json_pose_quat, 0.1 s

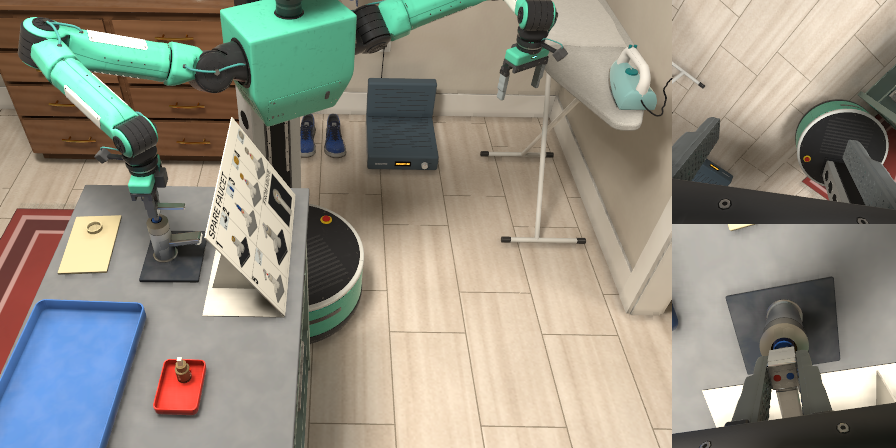R 382 -513 173, 0 -1 -100, -87 50 0, 22. L 510 468 266, 0 0 -100, 0 -100 0, 110. Base. Camera 1519 -688 1187, -61 36 -70, 50 87 1
{"right": {"position": [0.382, -0.513, 0.173], "rotation": [0.003, 0.502, -0.865, 0.001], "gripper": 0.022}, "left": {"position": [0.510, 0.468, 0.266], "rotation": [0.001, -1.000, -0.001, 0.000], "gripper": 0.110}, "base": [0.000, 0.000, 0.000]}

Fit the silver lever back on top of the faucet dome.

{"right": {"position": [0.382, -0.513, 0.166], "gripper": 0.000}}
